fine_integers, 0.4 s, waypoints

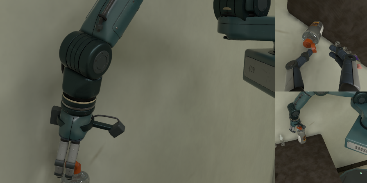R 562 83 182, 20 -20 -96, 14 98 -17, 40, tips 0 -28 122, 10 26 123, -10 26 123. Camera 477 673 484, -8 -96 -26, -100 8 0
56166,8306,18223,1742,29099,-2728,3993,0,-2802,12188,967,2627,12287,-967,2634,12293

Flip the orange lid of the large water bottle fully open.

56251,9834,17539,1745,29101,-2736,3964,0,-2758,12185,967,2703,12282,-967,2645,12287
